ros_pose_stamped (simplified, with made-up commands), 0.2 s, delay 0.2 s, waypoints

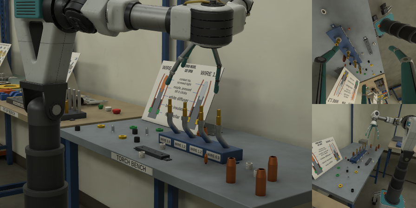R 399 -260 281, 5 44 -90, -47 80 36, 175, tips 0 -96 200, 83 48 200, -83 48 200. Base. Camera -884 -1366 482, 70 69 -17, 70 -71 1
pose: {position: {x: 0.3993, y: -0.2595, z: 0.2811}, orientation: {x: -0.231, y: 0.947, z: 0.211, w: 0.078}}
gripper: {position: 0.1749}
thumb: {thumb_x: 0.0000, thumb_y: -0.0962, thumb_z: 0.1996}
index: {index_x: 0.0832, index_y: 0.0480, index_z: 0.1996}
middle: {middle_x: -0.0832, middle_y: 0.0480, middle_z: 0.1996}
base: {forward: 0.0000, left: 0.0000, turn_left: 0.000}

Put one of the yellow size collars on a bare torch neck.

pose: {position: {x: 0.4130, y: -0.1927, z: 0.2835}, orientation: {x: -0.404, y: 0.888, z: 0.204, w: 0.078}}
